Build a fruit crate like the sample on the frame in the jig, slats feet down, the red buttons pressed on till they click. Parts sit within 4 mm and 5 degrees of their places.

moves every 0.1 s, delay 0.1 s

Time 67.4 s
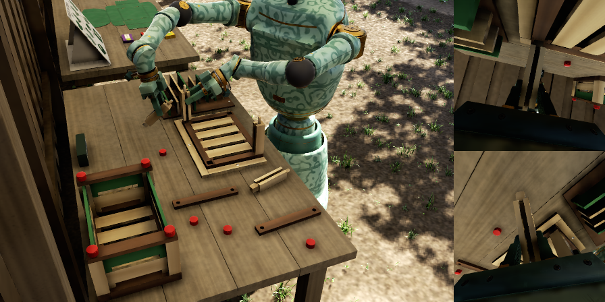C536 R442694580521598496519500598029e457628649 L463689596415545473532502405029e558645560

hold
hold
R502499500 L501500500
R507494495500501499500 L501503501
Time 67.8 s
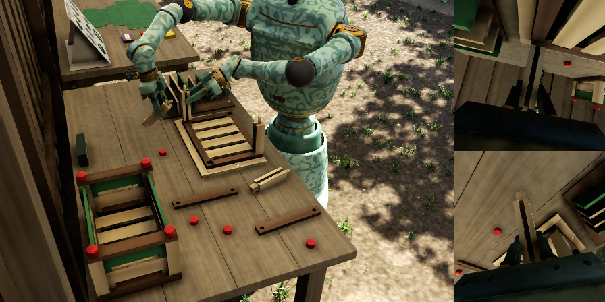C536 R442694580521598496519500598029e460625647 L463689596415545473532502405029e558645560

R512489489499503497500 L501507501
R518489483499508494500e504508494 L500507500
R521489480498512491500e501512495 L500506500500500500517
R522490479497514489500e499513497 Le499499500
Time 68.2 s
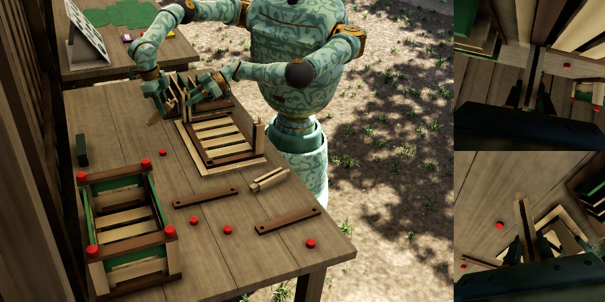C536 R445691577523597495522500597029e461626645 L463692596415545473532502405029e558647560

R523491478496514489500e499511498
R523491478495514490500e499505499
R522491477494514490500 L502499501
R522493477494515490500 L510495503
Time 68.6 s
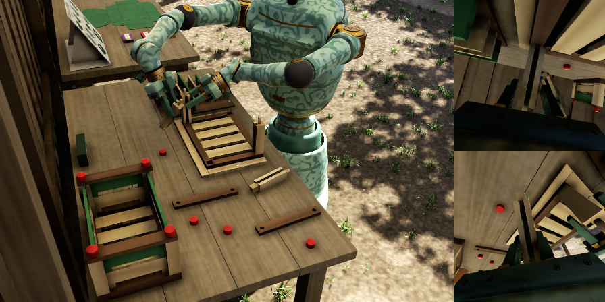C536 R455687567536592484542499591029e461630643 L463693596415546473532502405046e557647561

R522493477494515490500 L518490506500500500508
R522492477493515491500 L528484510500499500500
R521493477492515492500 L536481511500497499500
R521494476492514492500 L537482509501492496500
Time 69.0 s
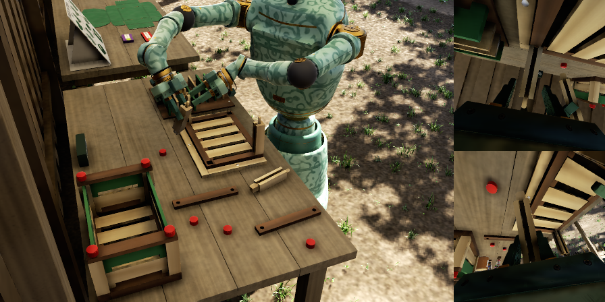C536 R466684556544583465563500578029e460631645 L470689598415546472532502405054e560645558

R520494476492514492500 L534485505503487494500
R520495476491515492500 L529488502504484493500e491485508
R520496476490515493500 L525491500504483492500
R520497477490515494500 L522493499505482492500
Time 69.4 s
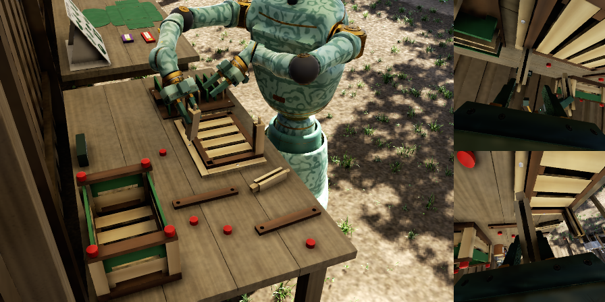C536 R475682545543572446578500562029e458633646 L485683600425553461547502412054e560640559

R520499477490515494500 L522494497506482493500
R519503476490515495500 L522494496506482493500
R518507477491513496500 L522495495506482493500
R513512485494509498500 L521495494507482494500
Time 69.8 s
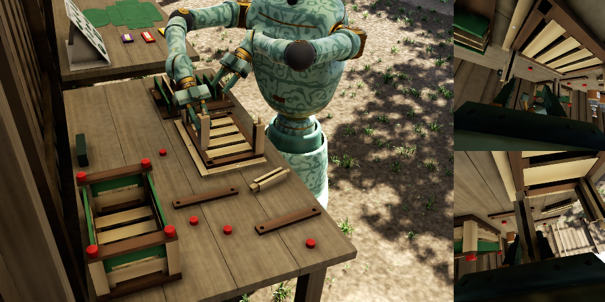C536 R483682534535559428590500544029e459635645 L494680599443564449568502427054e556631563

R508515493496505499500 L521495493507482494500
R503512497 L521496493507482495500
R501509500 L521497493508483495500
L521497492508483496500
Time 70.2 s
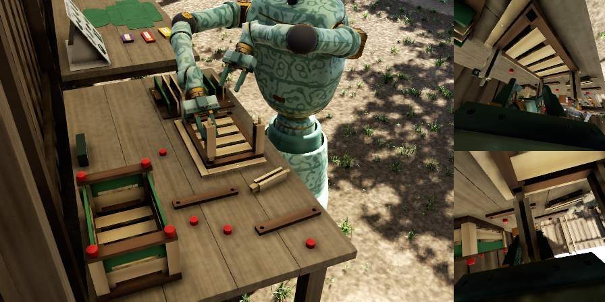C536 R487687530530553421593500536029e461637642 L503679595463573443585502448054e558619566

L521496491508483496500
L520497491509483497500
L519498490509483497500
R500500500 L519499490509483498500
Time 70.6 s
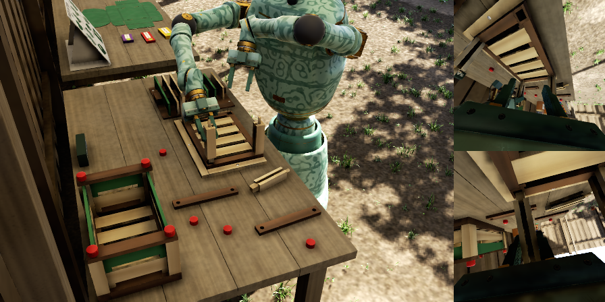C536 R487689530530553421593500536029e461638642 L512677592482582446596502471054e563613564

L519498490509483499500e515497491
L519498490509483499500e517498489
L518499489509483499500e518498489
L517499489509483500500e519499489
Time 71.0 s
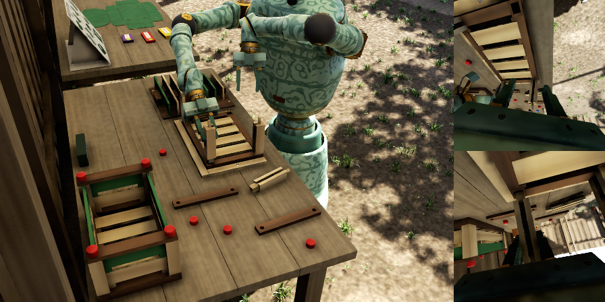C536 R487689530530553421593500536029e461638642 L520677587497589455600502497054e570611560

L516500489508483501500e520501488
L516500488508483501500
L516500489509483502500
L515500489509484503500
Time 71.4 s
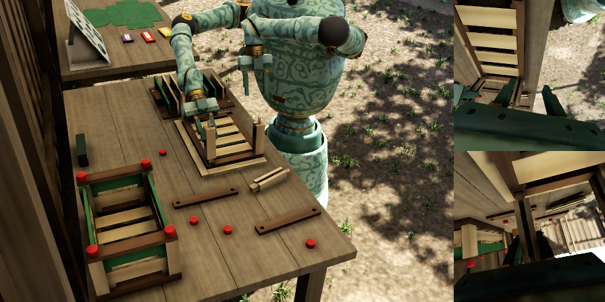C536 R487689530530553421593500536029e461638642 L527677582507594467597501523054e579611555

L514500488508484503500
L514500488508483503500
L514500488508483504500
L513501487507483504500
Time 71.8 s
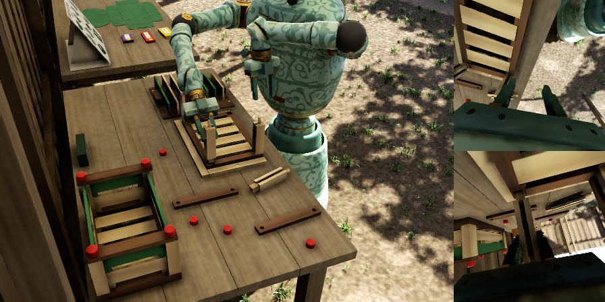C536 R487689530530553421593500536029e461638642 L533677577509598482588501547054e590613550

L512501487507483505500
L512501487507483506500
L512502487506484506500
L511502487506483506500
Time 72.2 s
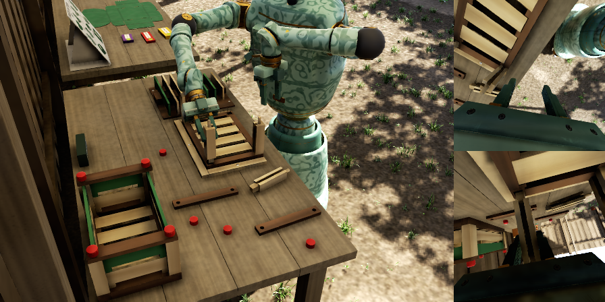C536 R487689530530553421593500536029e461638642 L538678571505600493576500565054e603617546

L510502487506483506500
L510502486505484507500
L510502485505484507500
L509502485504483508500
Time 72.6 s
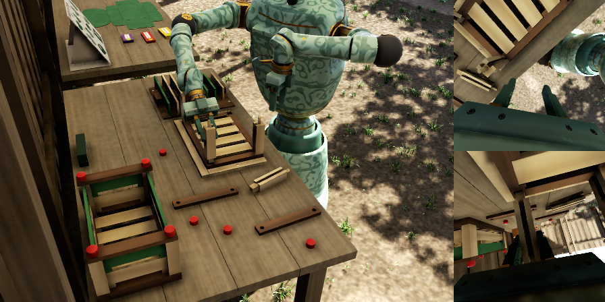C536 R487689530530553421593500536029e461638642 L542679565496600503557500582054e616621544

L508502484504483508500
L508503485503483508500
L508503485502483508500
L507503484502484508500
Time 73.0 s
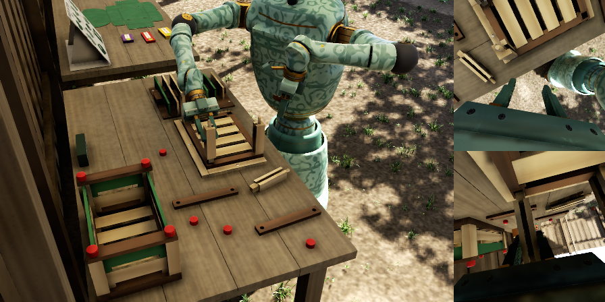C536 R487689530530553421593500536029e461638642 L546680558481598507531499595054e628627545

L507503483502484509500
L506504483501483509500
L506504483500483509500
L505505482500483509500
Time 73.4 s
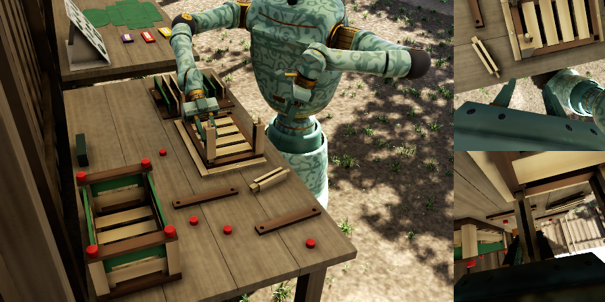C536 R487689530530553421593500536029e461638642 L549681551469595504509499600054e639632547

L505506482499483509500
L505506482498483509500
L504506481498483509500
L503507481498484508500
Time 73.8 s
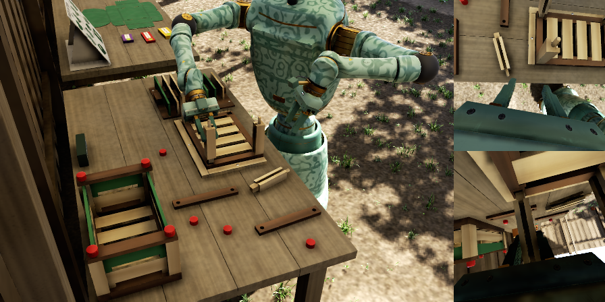C536 R487689530530553421593500536029e461638642 L551684542456589492480499598054e648637550

L502509481497484508500
L500510481496483508500
L499512479496483508500
L495518478496485507500
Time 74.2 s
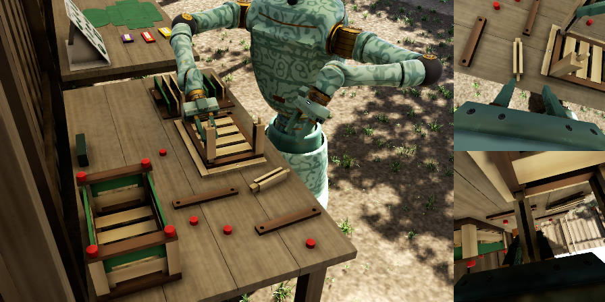C536 R487689530530553421593500536029e461638642 L551688535449584479460499592054e652640552

L491523478496487506500
L489522483497492504500
L490517490498497502500
L493511494e490499495
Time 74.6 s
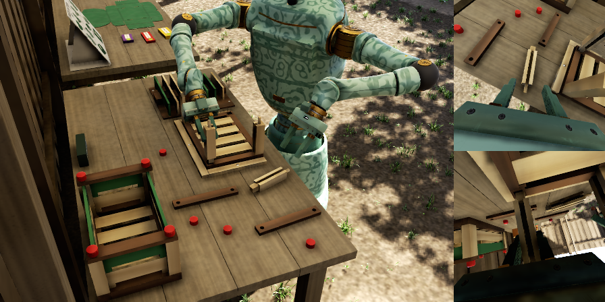C536 R487689530530553421593500536029e461638642 L548697525447577464441498581054e648643550

L496506497
L498502499
hold
hold
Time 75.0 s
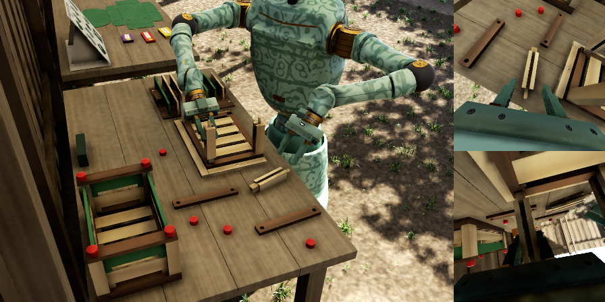C536 R487689530530553421593501536029e462638642 L545701523447576463441498580054e645643549

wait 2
R500498500500501500500
R499498499500502500500
R500502499
R500505500
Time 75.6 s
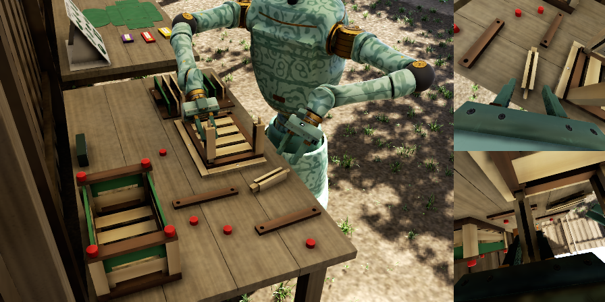C536 R487689530529553421594501535029e462637642 L545701523447576463441498580054e645643549

R500507501
R500509501
R500510500
hold
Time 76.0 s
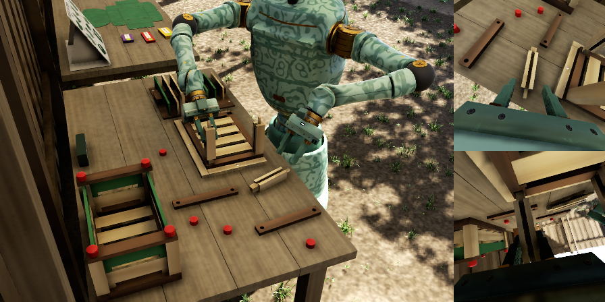C536 R487689530529552420594501534029e462638642 L545700523447576463441498580054e645643549

hold
R500504500
R500498500
R501494500501499501500
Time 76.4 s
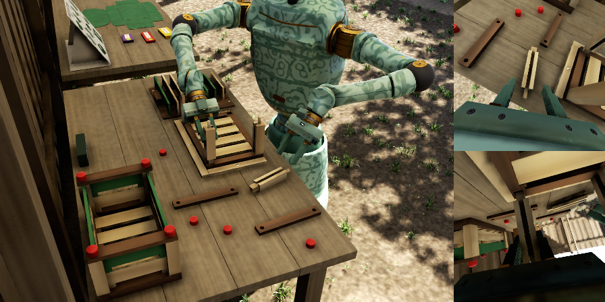C536 R486689530529552420594500534029e462638642 L545701523447576463441498580054e645643549

R501492501500498501500
R501494501
hold
R500499500
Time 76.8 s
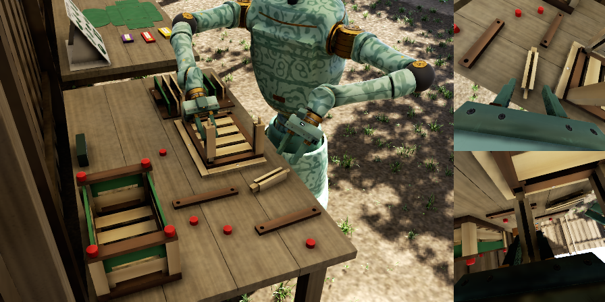C536 R487687529530554421593501536029e462637642 L545701523447576463441498580054e645643549

hold
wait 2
R500501501499501500500
R500504501499502500500
R500506500
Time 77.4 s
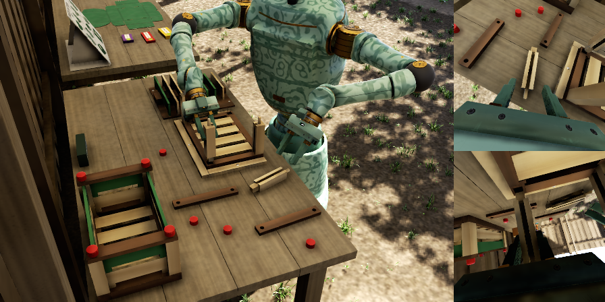C536 R487687529530553421593501536029e462637642 L545701523447576463441498580054e645643549

R500507500
R500508501
R500507501
R501505500
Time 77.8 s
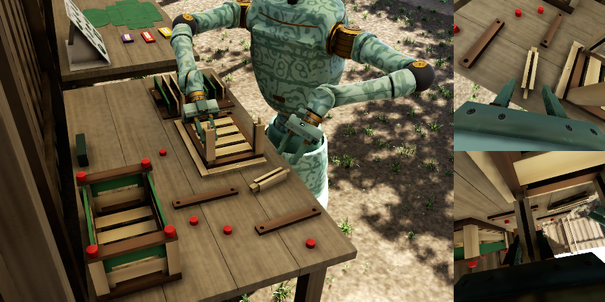C536 R486690529528553420594501534029e462638642 L545701523447576463441498580054e645643549

hold
hold
R501503501500500499500 L496505497
R501507501 L492512494
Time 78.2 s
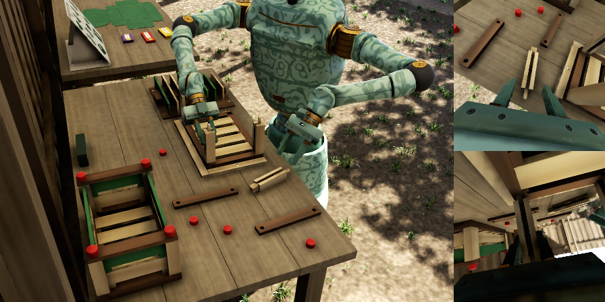C536 R486692529528553420594501534029e462639641 L545701523447576463441498580054e645643549

R501508501 L488519491
R501506501500500500517 L486521490
L487520490
R500500500 L489517491
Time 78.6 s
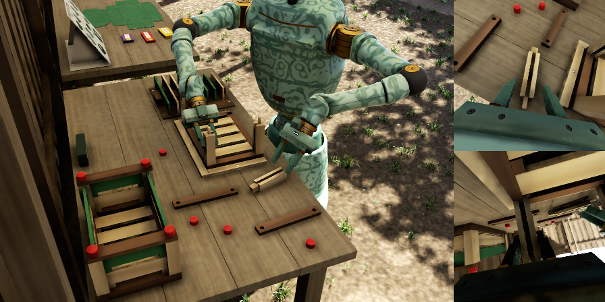C536 R486695529529553420594501534046e462642641 L540708519447577463441498581054e639646546

L491513493
R500499502 L493510495
R497494509 L495506497
R494488517500500500487 L497504499
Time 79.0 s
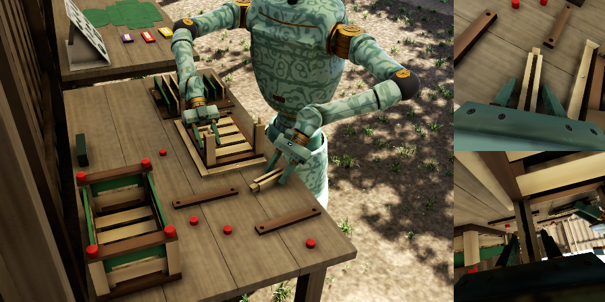C536 R486695529529553420594501534046e462642641 L536714516447576463441498580054e633648544

R490482526501500500500 L499501500
R487477532502501501500 L500500500500500500460
R483477534506504502500 L500499500500500500460
R480479532511507503500 L500499501500500500460
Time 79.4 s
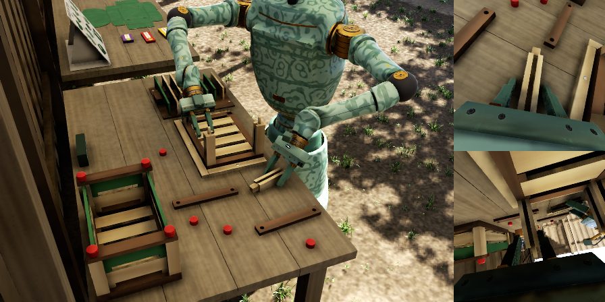C536 R483690538528553420594501534033e456631649 L535716515447576463441498580054e632649544

R478483527514509504500e515447511 L501499501500500500490
R479486522515511504500 L501497501500500500490
R479488520515513503500 L500489500500500500490
R480488521514514502500 L499479497501499499500
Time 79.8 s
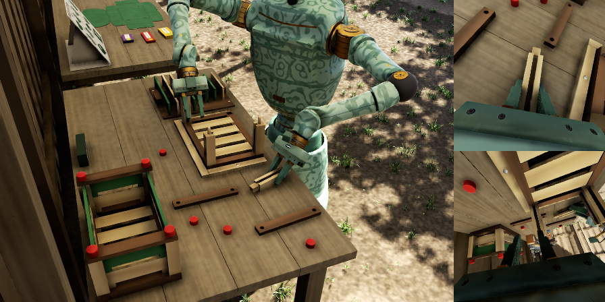C536 R474681550517566427597500523033e461609655 L535716516447577463441498580029e632649544

R481489522513515501500 L495473490503496496500
R482490521512515501500e514479505 L489471483505493494500e476478493
R483491520511516500500e510485506 L485474483507490491500
R483492521510516500500e507488506 L484479488509489490500
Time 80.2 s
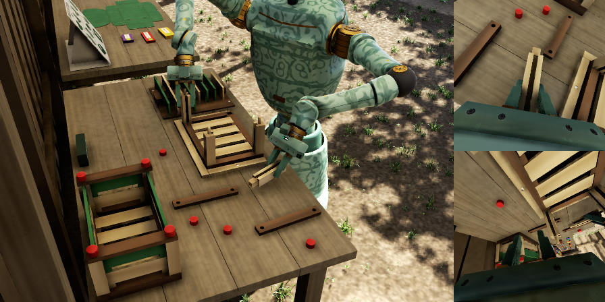C536 R464676560499580441600500499033e469597657 L533706511453581464436498577029e628643542

R486492522510516499500e505490506 L484483494510488490500
R488493522510517499500e504492506 L484484498510488490500
R489494522509517498500e503493506 L484486503511488491500
R490495522508517498500e502494506 L482486507511488492500
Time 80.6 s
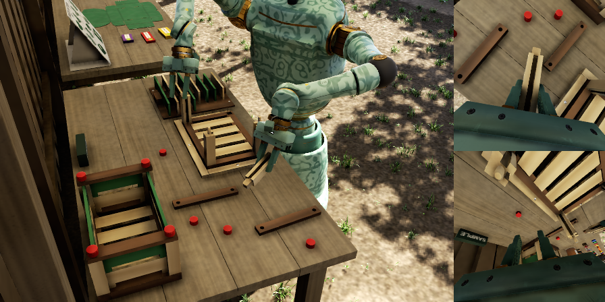C536 R459673568489587452597500477033e471593660 L527699508470590469425498566029e610635541

R491495522507517497500e501495507 L482486511511488492500
R493495522506517497500e500496507 L482487515512488492500
R493496522506518497500e497498507 L482488518513488493500
R494496521506518497500e494501507 L482488520513488494500
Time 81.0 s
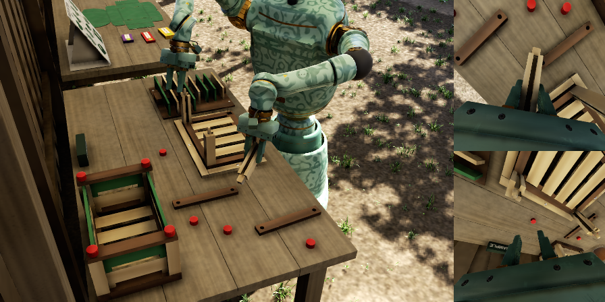C536 R454671579482593467587500450033e471591663 L518693512489598483413499549029e592630544

R495496521505518496500e491503508 L482488523513488495500
R496497520504518496500e490504509 L483489526513488495500
R496498520504518497500e489505509 L484490528513489496500
R497499520504518497500e488507509 L484491530514489496500e473509513
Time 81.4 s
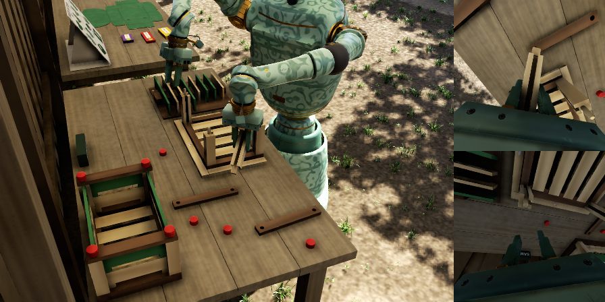C536 R451669588480596479570499428033e468591667 L510688521500600502405499532029e577628549

R498499519503518496500e488508509 L485491532515488497500e477513511
R498499518503518496500e487509510 L486492533515488497500e482512509
R498499518502518496500e487509510 L487491535514488498500e487510506
R498500519502518496500e486510511 L488492538514488498500e493510502
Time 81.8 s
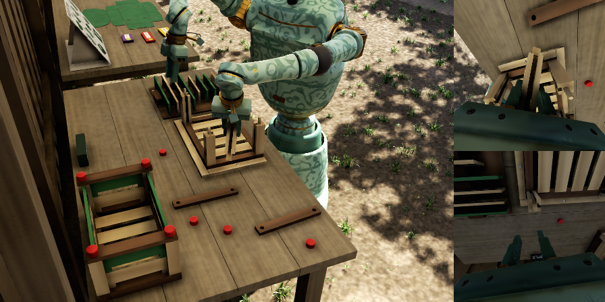C536 R450669596481598489548500412033e462595671 L503684535503597524401499515029e567632554

R499500518502518496500e486512511 L488491542515488499500e500510499
R499500517502518497500e486513511 L488493543515489500500e505513495
R499501517501518497500e486514512 L490493545515489501500e510518492
R499501516501518497500e487514512 L491493548515488501500e514520490
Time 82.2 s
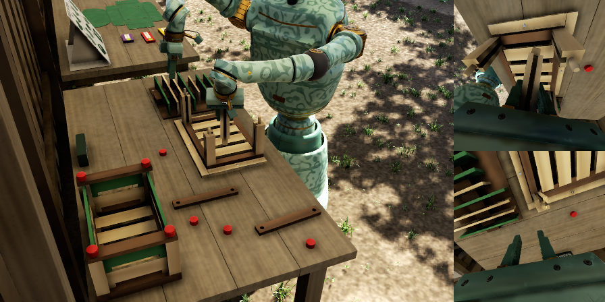C536 R449669604484599496522500402033e456600676 L498681552499590544400500497029e566637554

R500502516501519497500e491510511 L493493553515488502500e517518489
R500502516500519497500 L495495555514488503500
R500502515500518497500 L499496556513489503500
R501503515500518497500 L502498557513490503500
